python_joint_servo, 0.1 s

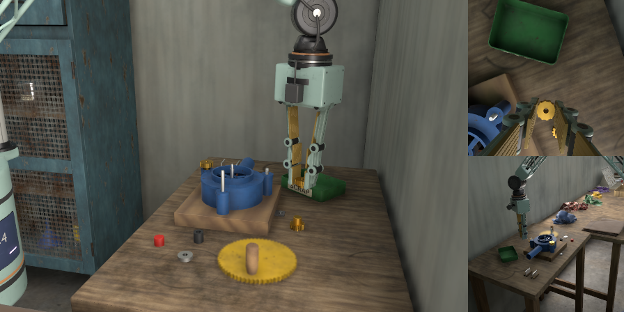R joints -11 40 96 0 45 -50, 825 149 91, -1 0 -100, 87 -49 -1, 28. Torso joints 30. Base. Camera 877 -734 407, -22 93 -30, 97 23 1
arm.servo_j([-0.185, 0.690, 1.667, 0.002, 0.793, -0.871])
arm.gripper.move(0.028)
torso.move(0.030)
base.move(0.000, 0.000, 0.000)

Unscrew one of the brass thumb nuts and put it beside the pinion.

arm.servo_j([-0.180, 0.710, 1.661, 0.002, 0.770, -0.527])
arm.gripper.move(0.000)
